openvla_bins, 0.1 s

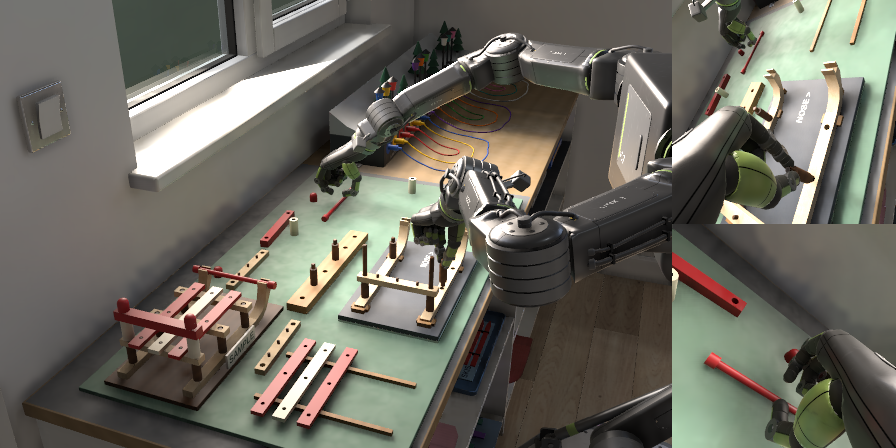R 5 -63 1716, 2 89 46, -92 -16 35, 10, tips 17 29 107, 17 64 108, 6 43 74, -10 40 66, -21 39 60. L 188 61 1329, 2 89 46, 38 42 -83, 0, tips 16 -38 124, 17 -56 125, 6 -45 63, -10 -42 56, -22 -42 51. Base. Camera 763, -2 -89 -46

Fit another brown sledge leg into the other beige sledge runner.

128 128 128 128 128 128 27 128 128 128 128 128 128 128 128 128 128 128 128 128 128 128 129 129 128 131 127 129 0 128 128 128 128 128 128 128 128 128 128 128 128 128 128 128 128 128 128
